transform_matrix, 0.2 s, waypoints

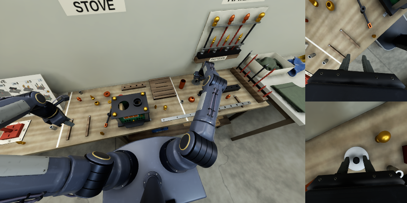R 637 -571 29, 24 -8 -97, -32 -95 -1, 42. L 341 411 201, 1 0 -100, -78 -63 -1, 36. Base. Camera 41 -14 758, 52 -11 -85, -20 -98 0
right matrix: 0.914 -0.325 0.242 0.637 -0.316 -0.946 -0.077 -0.571 0.254 -0.006 -0.967 0.029; gripper: 0.042
left matrix: 0.628 -0.778 0.007 0.341 -0.778 -0.628 0.003 0.411 0.002 -0.007 -1.000 0.201; gripper: 0.036
base: 0.000 0.000 0.000

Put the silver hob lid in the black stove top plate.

right matrix: 0.910 -0.333 0.247 0.637 -0.321 -0.943 -0.089 -0.571 0.262 0.002 -0.965 0.028; gripper: 0.002
